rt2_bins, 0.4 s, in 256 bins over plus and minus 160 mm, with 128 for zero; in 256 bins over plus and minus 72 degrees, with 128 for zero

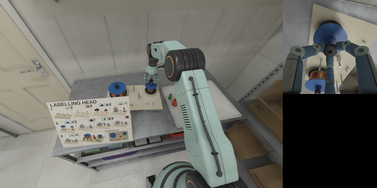R 646 -13 982, 0 0 -100, -92 39 0, 25, tips 0 -20 146, 19 10 146, -17 10 146. Base. Head -12 50. Camera 44 194 1564, 63 -14 -76, -21 -98 0

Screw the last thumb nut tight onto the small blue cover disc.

0 128 128 121 128 128 128 238 128 128 128 128 128 128 128 128 128 128 128 128 128 128
